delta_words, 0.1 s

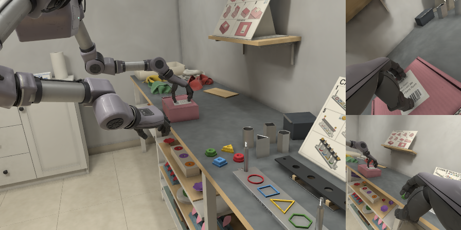R -97 345 851, 2 85 52, 78 -34 52, 36, tips 15 21 125, 23 72 125, 5 72 125, -13 73 122, -34 73 109. L 14 430 1465, 2 100 3, -100 2 -4, 58, tips 15 -10 125, 24 -82 125, 5 -83 125, -14 -83 122, -35 -82 109. Base. Camera 1318, -3 33 94, 100 8 0

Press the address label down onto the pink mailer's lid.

R right 0 close 1t500501500i500500500m500500499r500500500l500500500 L left 2 down 3 away 1 tipleft 1 close 19t500489500i499512500m500511500r501510500l502510500 B500500500
